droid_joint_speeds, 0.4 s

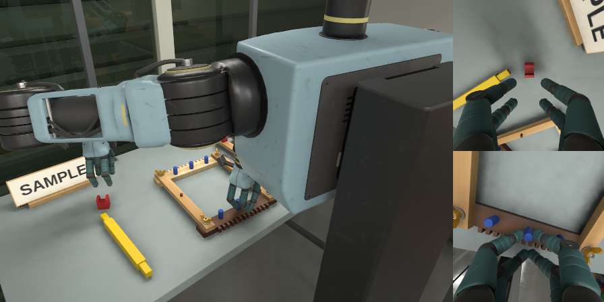R joints 57 20 -98 109 -126 83 -20, 299 0 46, 0 0 -100, 41 -91 0, 9, tips 19 -13 131, 19 13 131, -19 5 131, -19 -6 131. L joints 77 51 -95 79 -95 73 8, 529 318 109, 0 0 -100, 93 -36 1, 36, tips 19 26 131, 19 -26 131, -19 -26 131, -19 26 131. Torso joints 800. Base. Camera -305 405 641, 75 -43 -50, -50 -87 1

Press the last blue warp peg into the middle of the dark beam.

[0.00, -0.01, 0.00, -0.02, 0.01, -0.01, -0.02, 1.00, 0.000, 0.000, 0.000, 0.000, -0.003, -0.003, 0.000, -0.005, -0.002, 0.000, 0.003, -0.002, 0.00, 0.00, 0.00, 0.00, 0.00, 0.00, 0.00, 0.67, 0.000, 0.000, 0.000, 0.000, 0.000, 0.000, 0.000, 0.000, 0.000, 0.000, 0.000, 0.000, 0.000, 0.000, 0.000, 0.000]
